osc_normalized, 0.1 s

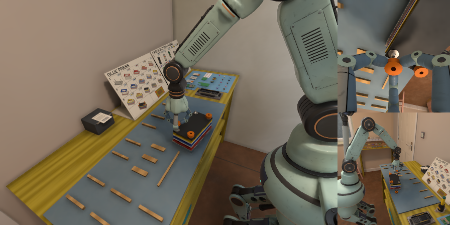R 417 51 117, 0 0 -100, -99 14 0, 24, tips 0 -20 131, 18 10 131, -17 9 132. Base. Camera 160 536 575, 43 -70 -58, -87 -49 -5

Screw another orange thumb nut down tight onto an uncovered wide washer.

[0.001, -0.002, -0.008, 0.000, 0.000, 0.000, 0.87, 0.000, 0.000, 0.000, 0.000, 0.000, 0.000, 0.000, 0.000, 0.000, 0.000, 0.000, 0.000]
